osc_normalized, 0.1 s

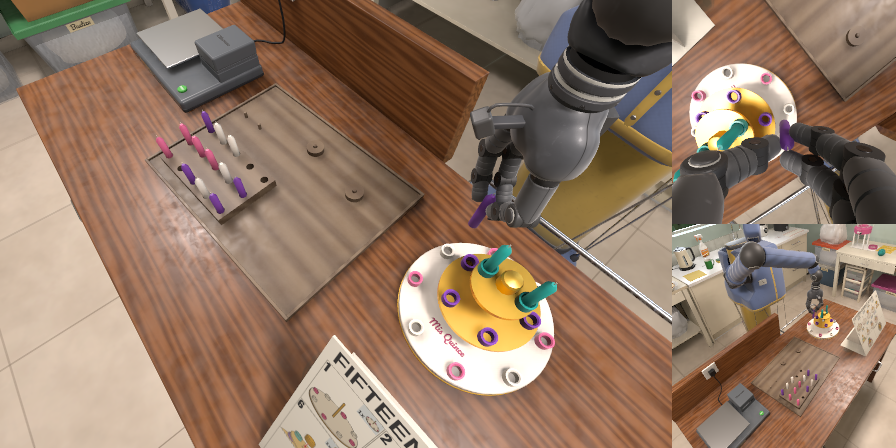R 585 73 222, -1 -3 -100, -53 -85 3, 2, tips 0 -14 177, 15 15 179, -15 7 176. Camera 898 178 594, -26 -43 -86, -85 52 0

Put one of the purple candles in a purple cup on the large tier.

[-0.083, 0.122, 0.004, -0.001, 0.003, 0.061, 1.00, 0.000, 0.000, 0.000, 0.000, 0.000, 0.000, 0.000, 0.000, 0.000]
